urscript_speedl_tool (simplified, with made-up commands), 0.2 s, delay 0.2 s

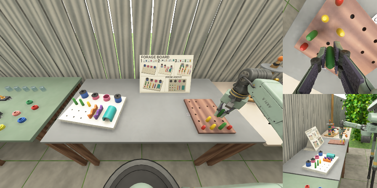R 452 460 336, 0 100 0, -65 0 76, 15. Base. Head 0 42. Camera 552, 0 67 74, 100 0 0

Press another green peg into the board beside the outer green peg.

speedl(in_tool([0.166, 0.170, -0.040, 0.01, 0.03, -0.04]), a=5)
rq_move(255)
set_base([0.000, 0.000, 0.00])
set_head([0.00, 0.00])
